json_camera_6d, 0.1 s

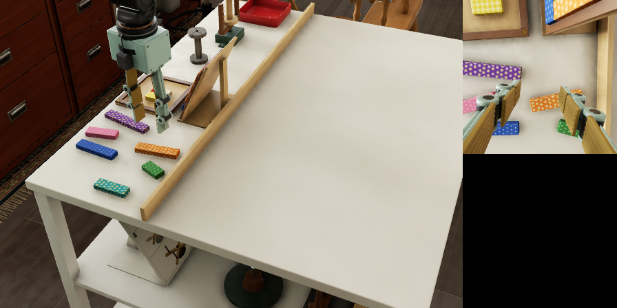R -201 -92 1451, 3 77 64, 80 37 -47, 68. Base. Camera 1716, -2 -78 -63
{"arm": {"position": [-0.201, -0.092, 1.451], "rotation": [0.599, -0.528, 0.602, 0.800, 0.368, -0.474], "gripper": 0.068}, "base": [0.000, 0.000, 0.000]}

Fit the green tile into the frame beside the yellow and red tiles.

{"arm": {"position": [-0.195, -0.058, 1.412], "rotation": [0.647, -0.493, 0.581, 0.762, 0.392, -0.516], "gripper": 0.068}, "base": [0.000, 0.000, 0.000]}
